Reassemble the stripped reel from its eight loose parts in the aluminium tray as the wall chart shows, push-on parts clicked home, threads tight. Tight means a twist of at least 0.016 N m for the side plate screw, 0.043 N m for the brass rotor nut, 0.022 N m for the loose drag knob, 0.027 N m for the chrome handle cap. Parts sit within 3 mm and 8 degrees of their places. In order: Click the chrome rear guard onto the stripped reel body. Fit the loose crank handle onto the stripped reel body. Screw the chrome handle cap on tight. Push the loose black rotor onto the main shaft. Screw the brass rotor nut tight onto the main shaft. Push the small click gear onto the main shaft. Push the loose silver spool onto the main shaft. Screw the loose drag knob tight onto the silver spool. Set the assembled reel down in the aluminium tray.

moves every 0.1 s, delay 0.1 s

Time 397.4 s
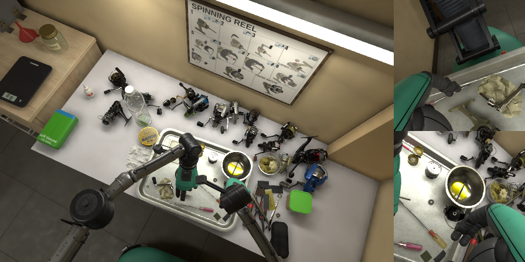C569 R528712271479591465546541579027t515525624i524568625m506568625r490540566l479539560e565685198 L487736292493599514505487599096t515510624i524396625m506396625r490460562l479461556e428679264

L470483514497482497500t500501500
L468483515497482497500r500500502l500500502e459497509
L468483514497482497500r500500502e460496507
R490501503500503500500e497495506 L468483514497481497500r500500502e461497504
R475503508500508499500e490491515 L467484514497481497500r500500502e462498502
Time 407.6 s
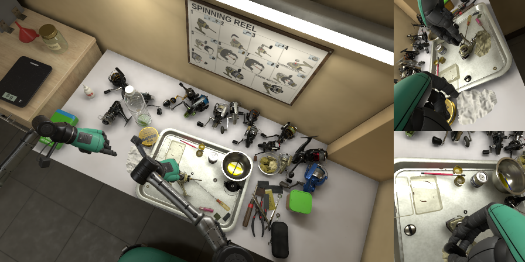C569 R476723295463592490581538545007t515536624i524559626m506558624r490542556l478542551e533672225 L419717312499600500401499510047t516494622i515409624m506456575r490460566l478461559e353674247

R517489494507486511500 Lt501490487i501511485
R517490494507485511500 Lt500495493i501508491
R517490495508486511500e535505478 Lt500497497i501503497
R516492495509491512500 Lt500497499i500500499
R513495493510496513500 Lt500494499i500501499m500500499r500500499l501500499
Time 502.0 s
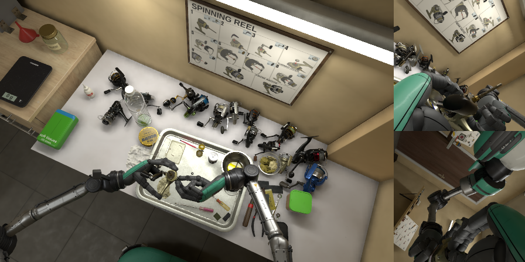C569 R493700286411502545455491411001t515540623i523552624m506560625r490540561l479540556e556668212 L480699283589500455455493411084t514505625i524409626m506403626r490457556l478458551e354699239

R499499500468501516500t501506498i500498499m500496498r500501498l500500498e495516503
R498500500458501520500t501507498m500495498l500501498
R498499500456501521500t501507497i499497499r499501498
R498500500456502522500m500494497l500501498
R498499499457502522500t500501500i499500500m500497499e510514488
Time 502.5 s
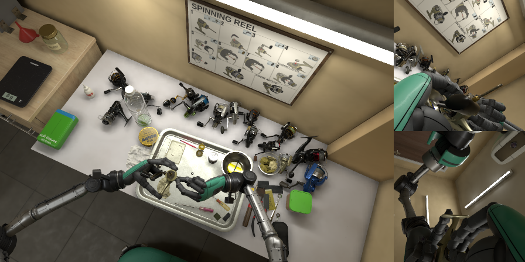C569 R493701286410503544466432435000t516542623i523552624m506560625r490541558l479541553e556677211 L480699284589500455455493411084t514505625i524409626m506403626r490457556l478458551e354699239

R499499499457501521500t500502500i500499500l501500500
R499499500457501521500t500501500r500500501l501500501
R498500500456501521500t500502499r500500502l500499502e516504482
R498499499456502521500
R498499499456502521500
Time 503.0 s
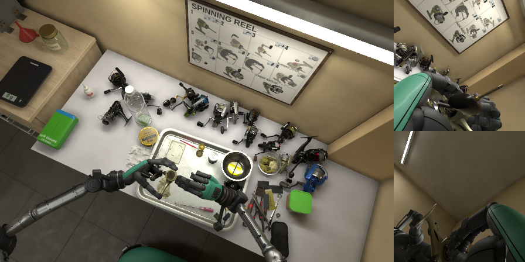C569 R493700286410502544499400502000t515541623i524552625m506558625r490542559l478540554e564680202 L480699284589500455455493411084t514505625i524409626m506403626r490457556l478458551e354699239

R498499499457502521500m500499499e517496478
R498499499457501521500
R497498499457501521500e515490479
R498498500457501521500 Lt503466502
R498498500457501520500e512487481
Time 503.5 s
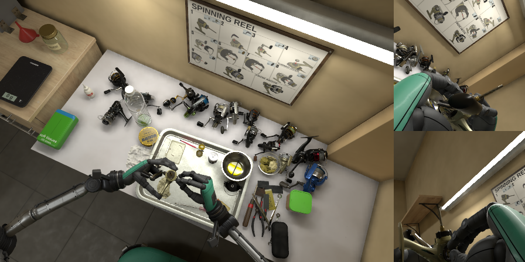C569 R493700286410501545533434568000t515541623i524552625m506558624r490542560l478540554e572677191 L480699284589500455455493411084t514506625i524409626m506403626r490457556l478458551e354699239

R498498500456501520500r500500501l501500501
R498498499456501520500e508479486
R498499499456501520500
R498499499457501520500
R497499499457500520500e496450503
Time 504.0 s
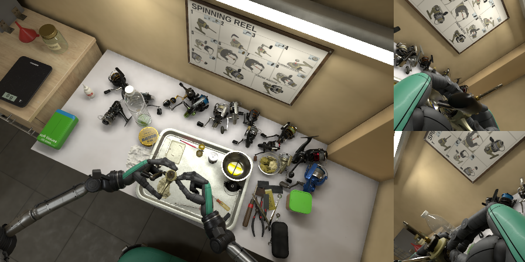C569 R492700286411501545545513589000t515542623i524552625m506558624r490542561l479540555e575667185 L480699284589500455455493411084t516505625i523409626m506403626r490457556l478458551e354699239

R498499500456500520500e486432511 Le501500501
R499498501456501520500
R500499501456501519500 Lt500466502
R501499501456501519500
R501499501459501518500
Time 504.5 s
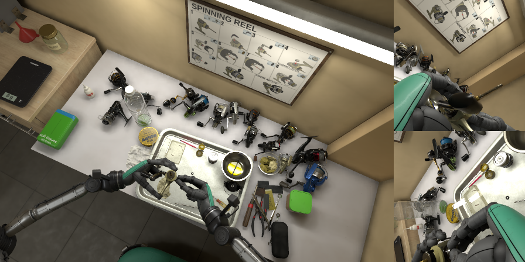C569 R491699286411500545526582551000t515542622i524553625m506558624r490542561l479540555e567639189 L480699283589500455455493411084t515506625i523409626m505403626r490457556l478458551e354699239

R501499501473501512500
hold
R499499500498499500500
hold
hold
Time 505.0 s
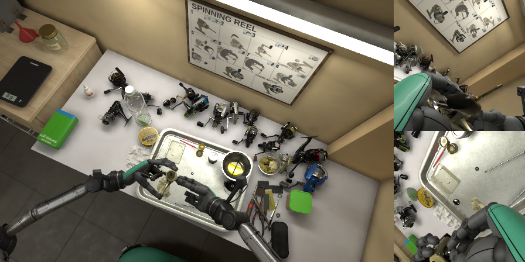C569 R492699286411501545512597522000t515542622i524553625m506558624r490542561l479540555e566638190 L480699283589500455455493411084t515506625i523409626m505403626r490457556l478458551e354699239

hold
Rt501500500i499500499m500499500
Rt500495501i500504500m500503500r500500502l500500502
Rt500489502i500509500m500506501
Rt500488502i501510501m500507501r500500502
Rt500487502i500507501m500504501r500500502l500500502
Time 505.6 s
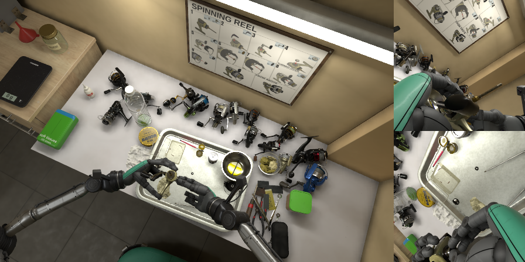C569 R492699286411501545512597522008t515537623i524559625m506562625r490542562l478540557e566638190 L480699283589500455455493411084t515506625i523409626m505403626r490457556l478458551e354699239

Rt500492501r500500502
Rt500493501
Rt500494501r500499501l500500501
Rt500494501r500499501
Rt500494501l501499501
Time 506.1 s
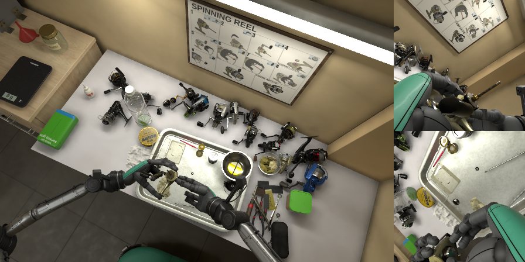C569 R492699286411501545513597523019t515530624i524564626m506564625r490541565l478540559e566638190 L480699283589500455455493411084t515506625i524409626m506403626r490457556l478458551e355699239

Rr500499501
Rt500499500
Rt500503500
Rt500504500
Rt500504500
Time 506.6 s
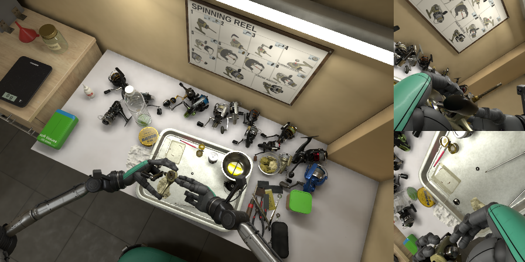C569 R491699286410501545513597523022t515526625i524564626m506564625r490540566l479539560e566638190 L480699283589500455455493411084t515505625i523409626m506403626r490457556l478458551e355699239

R501500499
R505500497t500503499
R509500496503500499500e508508492
R508500496517500492500t500500499e511510488
R504500498532499484500t500499500e508506490
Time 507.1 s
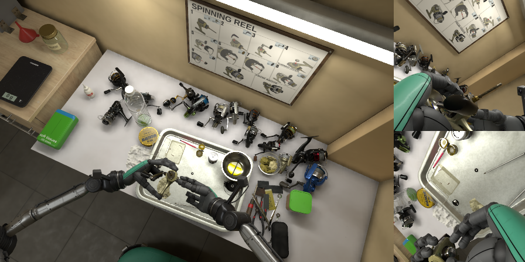C569 R494699285411501545514596526018t515531624i524564626m506564625r490540566l479539560e568640187 L480699283589500455455493411084t515505625i523409626m506403626r490457556l478458551e355699239

R500498499541499480500
R498498499544498480500
R498499499544498480500e501511508
R498500499544499479500e510532506
R500500499544500479500e516551502 Le500501500
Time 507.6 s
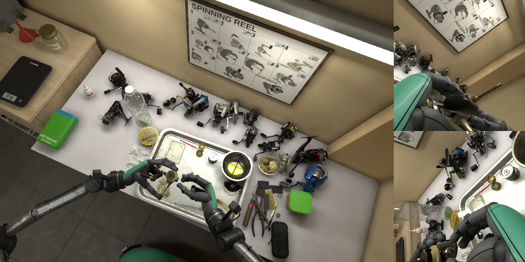C569 R494699285410501543539547579019t515530624i524564626m506564625r490540566l479539560e569644189 L480699283589500455455493411084t515505625i523409626m506403626r490457556l478458551e355699239

R500501499544499480500e516560498
R501500501544499480500e511562497
R500501500544500480500e504556500
R501502500544500480500
R501501500544499480500
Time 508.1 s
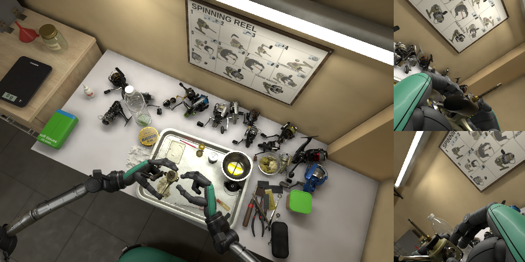C569 R494699284410502544541465584019t515530624i524564626m506564625r490540566l479539560e573670189 L480699283589500455455493411084t515505625i523409626m506403626r490457556l478458551e355699239

R500501500544499479500e487516522
R500501500544499479500
R500501501544499480500e483510524
R501501501543499480500
R500501500543499480500
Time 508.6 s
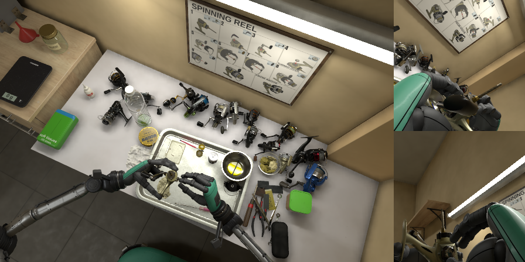C569 R495700285411502545515407533019t515530624i524564626m506564625r490540566l479539560e566677200 L480699283589500455455493411084t515505625i523409626m506403626r490457556l478458551e355699239

R501501500543499479500e482503523
R500500501543498479500
R500499501543498479500
R500499501543499479500e486494516
R501499501543499479500
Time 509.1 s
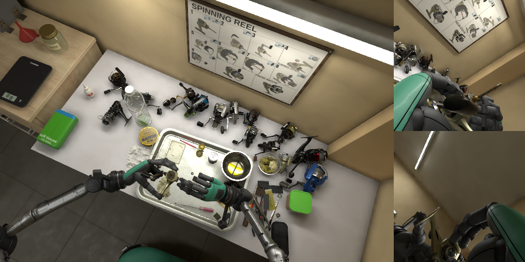C569 R495701285411502545478411461019t515530624i524564626m506564625r490540566l479539560e558676209 L480699283589500455455493411084t515505625i523409626m506403626r490457556l478458551e355699239

R501499500543498479500
R501499500543498479500
R500499500543498479500
R500499501540499481500
R495499502526499487500
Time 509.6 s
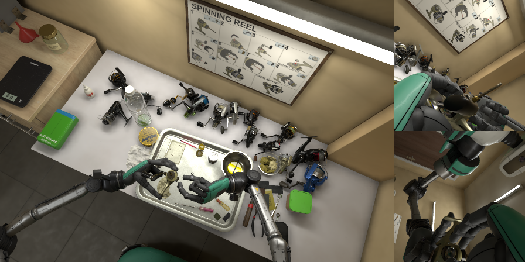C569 R495701285411502545456474414019t515530624i524564626m506564625r490540566l479539560e556669211 L480699283589500455455493411084t515505625i523409626m506403626r490457556l478458551e355699239

R491499504511500494500t500502500i500496499m500497500
R491500503t500504500i500494500m500495500
Ri500494500m500495500
Rt500504500i500495500m500495500
Rt500504501i500494500m500501500
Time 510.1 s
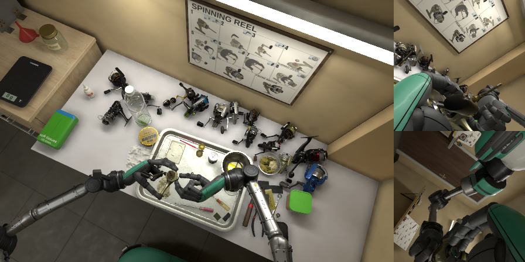C569 R492701286411502545455492411011t515533624i524558626m506560626r490540566l479539560e556667212 L480699283589500455455493411084t515505625i523409626m506403626r490457556l478458551e355700239

Ri500494500m500501500
Rt500505500i500494500
Rt500503499i499498499m500496499
Rt501507497i499497498m500494498r500501498l500500498
Rt501505498i499498498r500500497
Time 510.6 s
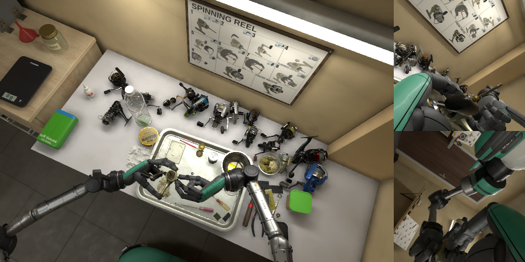C569 R492701286411502545455491411003t515537625i524551626m506560625r490540566l479539560e556667212 L480699283589500455455493411084t515505625i523409626m506403626r490457556l478458551e355699239

Rt501505498i500500499r500500497l501500497
Rt501505498i500501499r500500497
Rt501506498i500501499m500495498r500500497l501501497
Rt501507497i500500498r500500497
R500499500497500502500t501508497m499494497r500500497l500500498
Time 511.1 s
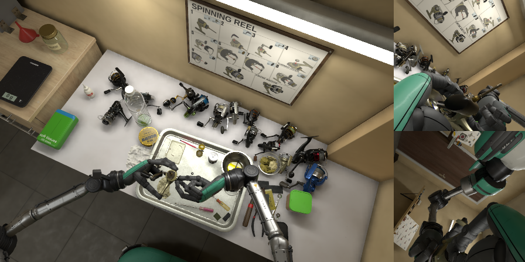C569 R492701286411502545455491411000t515540623i523549625m507559625r490540561l479540555e556667212 L480699283589500455455493411084t515505625i523409626m506403626r490457556l478458551e355699239

R500499500483500508500t501509497i499499498r500501497l500500498
R499500500468501516500t501509497i499497498m499493497l500500498
R498500501459501520500r500501498l500501498
R498500500457501521500e501520497
R498499500456501521500r500501499l500501499
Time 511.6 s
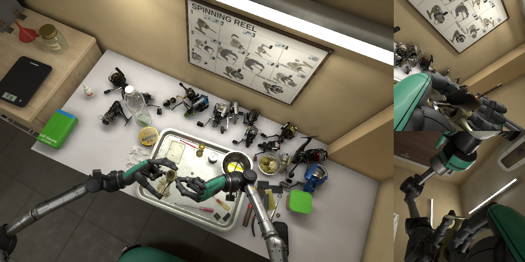C569 R493701286410502544464439429000t515543622i523551624m506558625r490541557l479540552e555676212 L480699284589500455455493411084t515505625i524409626m506403626r490457556l478458551e354699239

R498499500456502522500l500501499
R499499500456502522500t501504499i499497499m500495498r499501499e513511485
R499499500457502522500t501499500i500499500m500497499r499501500
R498500499457501521500r500500502l500500502
R498500499457501521500l501499503e517500480
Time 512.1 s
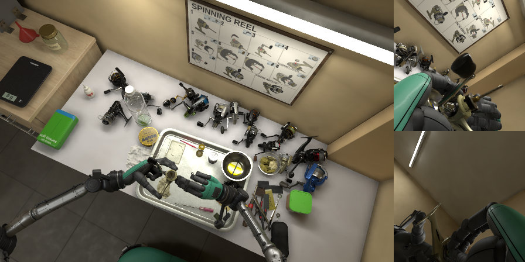C569 R493700286410502544495400494000t515542622i524551625m506557625r490542557l478541552e562681204 L480699284589500455455493411084t515505625i524409626m506403626r490457556l478458551e354699239

R498499499456501521500r500499503
R498499499456502521500
R497499499456501521500e516493478
R497499499457501521500
R498498499457501520500e514488479
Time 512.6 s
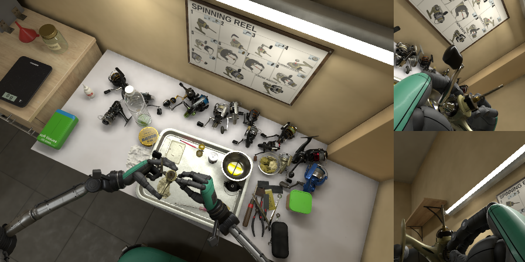C569 R492700286410501544530428563000t514540623i524551625m506557625r490541560l479540554e570678194 L480699283589500455455493411084t515505625i523409626m506403626r490457556l478458551e354699239

R498499499456501520500t501503500
R498498500456501520500e511484482
R498498500456501520500
R498499499457501520500e505471492
R497499499457501520500
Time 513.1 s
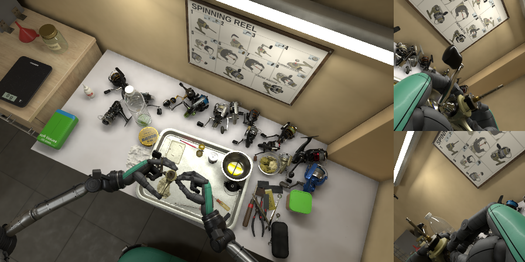C569 R493700286411501545545504589000t513541623i524551625m506558625r490541560l479540554e575670185 L480699283589500455455493411084t515505625i523409626m506403626r490457556l478458551e354699239

R497499499456501520500t503504498i499499499m500496498r500501499e496449503
R497499499456500520500t503505498i499498499l500500499e487435510
R499499500456500520500
R500498501456501520500
R501500500456501520500t502500500i499499499m500496498r500500499
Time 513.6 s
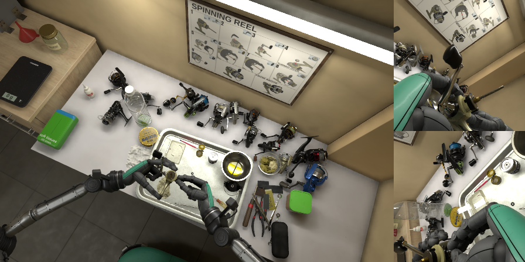C569 R492699286411500545528577557000t513543622i524552625m506558625r490542559l478540553e569642188 L480699283589500455455493411084t515506625i523409626m505403626r490457556l478458551e355699239

R500499501459501518500
R500499501472500512500r500500501l500500501
R499499500
hold
Rm500499500
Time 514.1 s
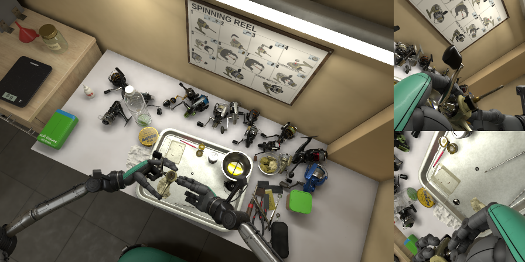C569 R492699286411501545512597522000t514542622i523552624m506556624r490542560l478540554e566638190 L480699283589500455455493411084t515506625i523409626m506403626r490457556l478458551e355699239

hold
Rt501499500i500499500r500499501l501500501 Lt500467502i499516500
Rt501494502i501505501m500504501r500500502l501499502
Rt501489502i501510501m500507501r500500503l501498503
Rt500489502i501511501m500508501r500501503l500498503
Rt500491501i500508501m500506501r500500502l500500502
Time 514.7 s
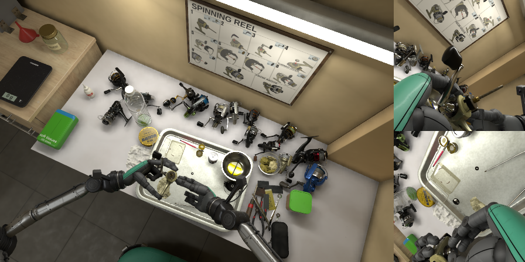C569 R491699286411501545512597522011t516535624i524561625m506562625r490542563l479538557e566638190 L480699283589500455455493411084t514506625i523409626m506403626r490457556l478458551e355699239

Rt499492501i500504500r500500502l500500502
Rt499493501m500501500
Rt500493501r500499501l500500501
Rt500493501r500499501
hold
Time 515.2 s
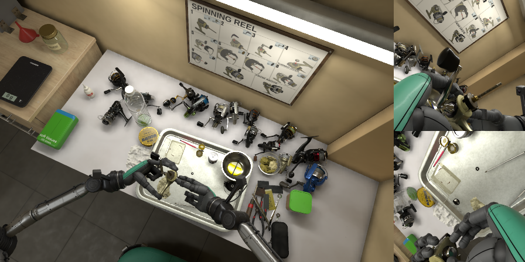C569 R492699286410501545512597523019t515531624i524564625m506565625r490541565l478538559e566638190 L480698283589500455455493411084t514506625i523409626m506403626r490457556l478458551e355699239

Rt500493501r500499501 Lt502467502m500516500
Rt500497501
Rt500502500
Rt500504500
Rt500504500
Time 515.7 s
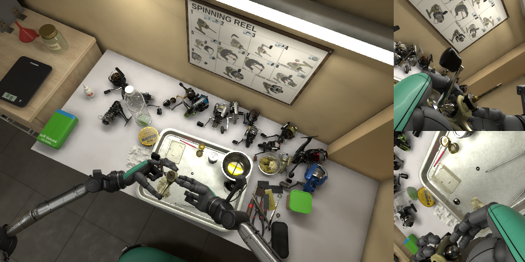C569 R491699286410501545513597523023t515526625i524564625m506565625r490540566l478539559e566638190 L480699283589500455455493411084t514506625i523409626m506403626r490457556l478458551e355699239

R501500499t501504499
R505500497e504504495
R509499495503500499500e508506490
R508500496516500492500e510509488
R503498498532499484500t500499500e506503491
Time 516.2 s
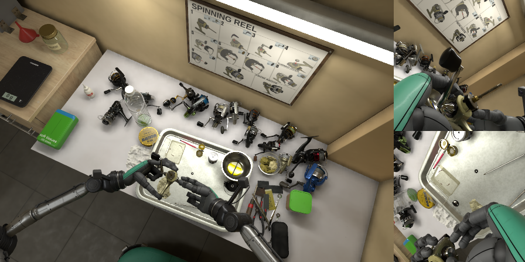C569 R494699285411501545517594530019t515530624i524564625m506565625r490540566l478539559e568639187 L480699283589500455455493411084t514506625i523409626m506403626r490457556l478458551e355699239

R499500499541499480500t500499501e499497499
R499499499543499479500 Lt503467502
R498500499543498480500e501512508
R499500499543498480500e511534505
R500501499543499480500e517553501 Le500499500
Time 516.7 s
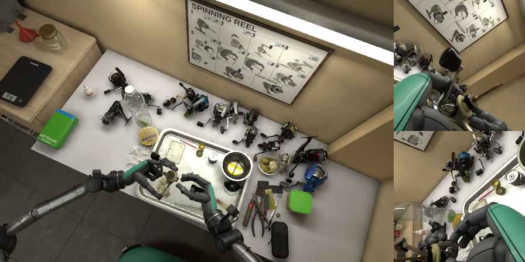C569 R494699285410501544540540582020t515529625i524564625m506565625r490540566l478539559e569644189 L480699283589500455455493411084t515506625i523409626m506403626r490457556l478458551e355699239

R500501499543500480500e516559498
R500500501544500480500e511561498
R499501501541499481500e505555499
R495501502527500488500
R492501504t500504500i500498500m500497500
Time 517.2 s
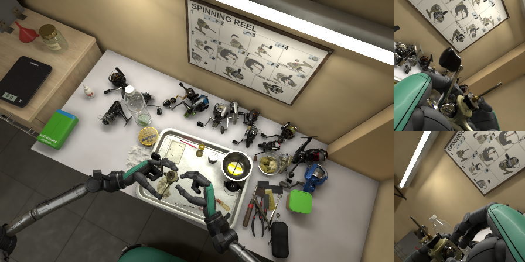C569 R494700285410502544541467585020t515529625i524564625m506565625r490540566l478539559e574669189 L480699283589500455455493411084t515506625i523409626m506403626r490457556l478458551e354699239

R492500503502500500500t500506500i500496500m500495500
Rt500506500i500495500
R499500500t500506500i499500500m500495500
Rt500501500m500495500
Rm500497500
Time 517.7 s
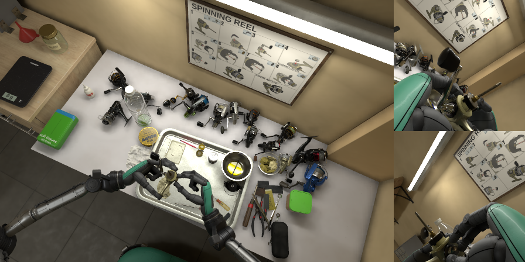C569 R492700286411501545542466584012t515535625i523564626m506559626r490540566l478539559e573670190 L480699283589500455455493411084t515506625i523409626m506403626r490457556l478458551e354699239

Rt500508498i500494499m500498499r500500499
Rt501511497m500498498r500500497l501501498
Rt501510497i500494499
Rm500497498r500500497l501500497 Lt500467502
Rm500496498r500501498l500500498
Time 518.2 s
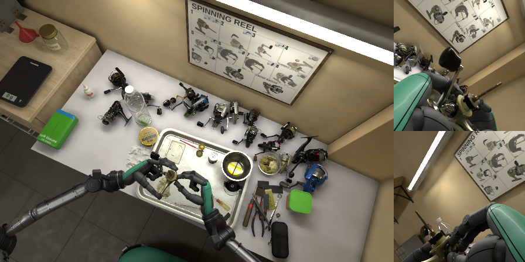C569 R492700286410501544541466584007t516538624i524560625m506559625r490540563l479539557e573670190 L480699284589500455455493411084t515506625i523409626m506403626r490457556l478458551e354699239

Rt500506498r500501498
R499499500497500501500
R500499501484501508500
R500499501468501515500
R500498500459501520500e505476489
R499498499457501520500
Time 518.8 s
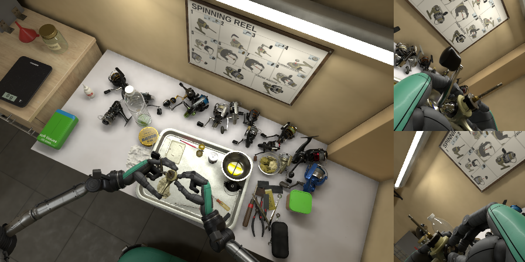C569 R492700286411501545545497589006t514537624i524559625m506558624r490541561l479539556e574666187 L480699284589500455455493411084t515506625i523409626m506403626r490457556l478458551e354699239

R499499499456501520500
R499499500456501520500e487444505 Le500500500
R500499501457501521500
R501498501457501520500
R501499501456502520500
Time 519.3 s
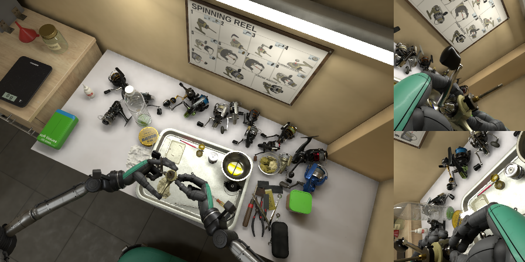C569 R491699286410500544531571563001t514541623i524558625m506556624r490541561l479539556e569642188 L480699284589500455455493411084t514506625i523409626m506403626r490457556l478458551e354699239

R501499501458502519500t502503499i500499499m500499500r500500499l500501499
R501499501472501512500t502503499i500499499
R501499501488500505500t502504499i500498500m500499500l500501499
Rt502503499r500501498l500500499
Rt501501500i500500501m500499500r500501499
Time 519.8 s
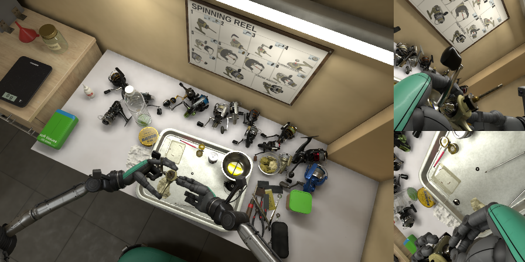C569 R491699286411501545513597522000t514543622i523557624m506556624r490541561l478540555e566638190 L480699284589500455456493411084t514506625i523409626m506403626r490457556l478458551e354699239

Ri500501500
Rt501499500i500502500m500501500r500500501l501500501
Rt501494501i500504500m500504501r500499503
Rt501488502i500506501m500508501r500498504l500500503
Rt501487502i500506501m500508501r500498504l500500503
Rt500488502
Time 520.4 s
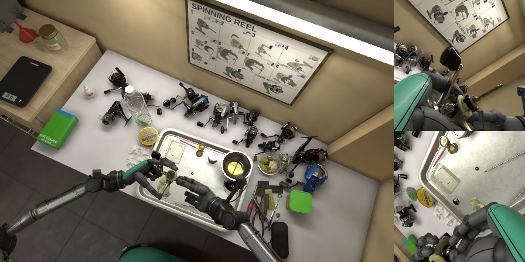C569 R491699286411501545513597522010t515536624i523561625m506561625r491540563l479540556e566637190 L480699283589500455455493411084t514506625i523409626m506403626r490457556l478458551e354699239

Rt500491501r500500502l500500502
Rt500492501
Rt500493501l500499501 Lt502467502i500516500m499516500
Rt500493501
hold
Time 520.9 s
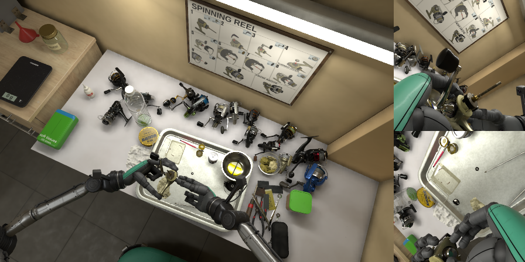C569 R492699286411501545513597522019t515530624i523564626m506564625r491540565l478540559e566638190 L480699283589500455455493411085t515506625i524409626m506403627r490457556l478458551e355699239

hold
hold
Rt500503500
Rt500504500
Rt500505500
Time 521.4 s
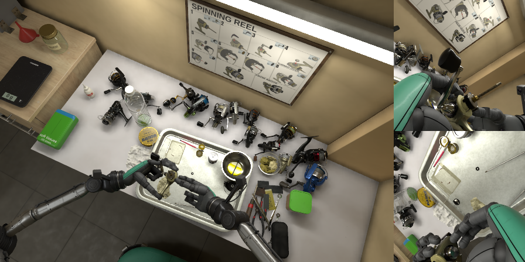C569 R491699286411501545513597522023t515526625i523564626m506564625r491540566l478539559e566637190 L480699283589500455455493411084t515506625i524409626m505403627r490457556l478458551e355699239

Rt500504500
R505500497
R509500495503500499500t500503499e508507491
R508500496515499493500t500501500e511510488
R503500498529499486500t500499500e508507491
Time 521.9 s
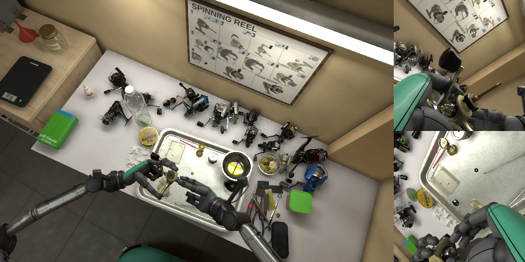C569 R494699285411501545514596525018t515531624i523564626m506564625r491540566l478539559e568640187 L480699283589500455455493411084t515506625i524409626m505403627r490457556l478458551e354699239

R500499499538499482500
R499498499540499481500e496494503
R499500499540499481500e497502508
R498499500537499482500e504518507
R495501502524500488500
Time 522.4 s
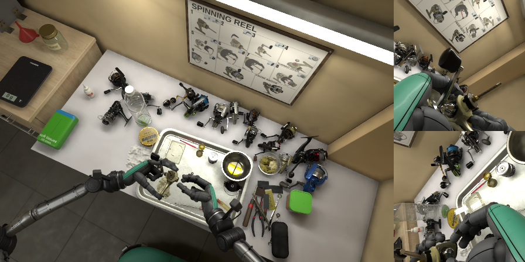C569 R494699285410501544538553576020t515529625i523564626m506564625r491540566l478539559e569642188 L480699283589500455455493411084t515506625i524409626m505403627r490457556l478458551e355699239

R492500504t500504500i500497500m500498500e500511508
R492500503t500506500i500494500m500496500e498503506
hold
Rt500506500i500494500m500496501
Rt500500499i500498499m500496500
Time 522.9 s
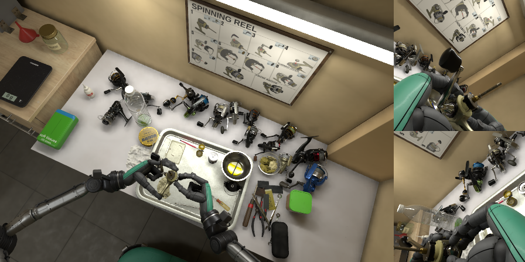C569 R491699286411502545542538582011t515533625i524559626m506561625r491540566l478539559e568645191 L480699283589500455455493411084t515506625i524409626m505403627r490457556l478458551e354699240

Ri500499499m500495500
Rm500494499
Rm500495500
Rt501503500m500499500
Rt501508498i499497499m500498498r499501499l500500499
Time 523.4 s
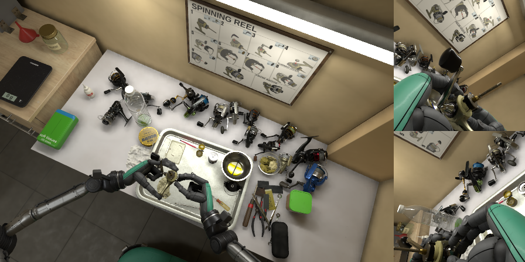C569 R492700286411501545542539582009t515533624i524558625m506555626r491540566l478539559e569645191 L480699283589500455455493411084t515506625i524409626m505403627r490457556l478458551e354699240

Rr500500498l501500498
Ri499497499m500497498r500500497l501500497
Rr500500497
Rm500496498l500501498 Lt500467502i499516500m501516499
R500499500498500501500t500504499r500501498l500501498
